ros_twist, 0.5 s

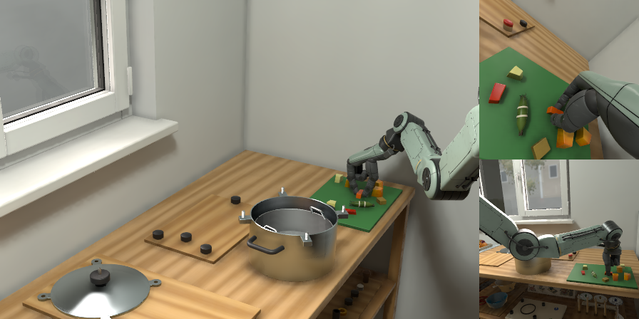R 670 -365 809, 0 0 -100, 98 18 0, 2, tips 20 38 148, 22 68 150, 8 52 85, -13 48 75. Base. Camera -448 1210 1662, 67 -64 -37, -68 -73 2

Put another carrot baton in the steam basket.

twist: {linear: {x: -0.003, y: 0.010, z: 0.045}, angular: {x: 0.00, y: -0.02, z: 0.02}}
gripper: {position: 0.000}
thumb: {thumb_x: 0.000, thumb_y: 0.000, thumb_z: 0.000}
index: {index_x: 0.000, index_y: 0.000, index_z: 0.000}
middle: {middle_x: 0.000, middle_y: -0.001, middle_z: -0.012}
ring: {ring_x: 0.000, ring_y: 0.003, ring_z: -0.009}
cmd_vel: {linear: {x: 0.000, y: 0.000}, angular: {z: 0.000}}
